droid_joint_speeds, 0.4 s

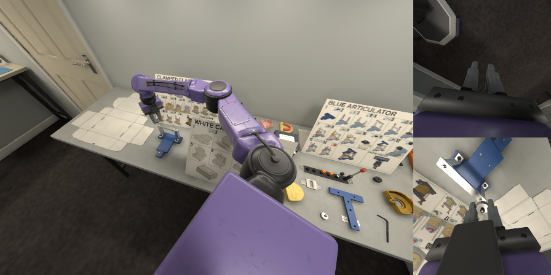R joints 91 40 83 60 -54 -103 -113, 633 -325 147, 0 1 -100, 26 97 1, 25. L joints 150 91 37 120 -47 -120 26, 400 399 212, 0 0 -100, 69 72 0, 20. Torso joints 815. Base. Head -53 52. Camera 95 -61 674, 37 -49 -79, -80 -60 0

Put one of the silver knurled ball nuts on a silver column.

[-0.02, 0.01, -0.02, 0.03, -0.04, 0.07, -0.07, 1.00, 0.00, 0.00, 0.00, 0.01, 0.00, -0.01, 0.01, 0.78, 0.000, 0.000, 0.000, 0.000, 0.00, 0.00]
